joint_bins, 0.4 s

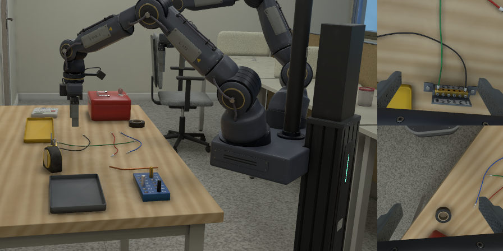R joints -26 37 17 79 -26 80 49, 445 24 1053, 0 0 -100, 0 100 0, 110. L joints 12 43 -8 68 -15 64 39, 562 389 900, 0 0 -100, -77 64 0, 110. Torso joints 495. Camera -677 1530 1309, 55 -80 -24, -82 -58 5

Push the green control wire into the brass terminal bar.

done
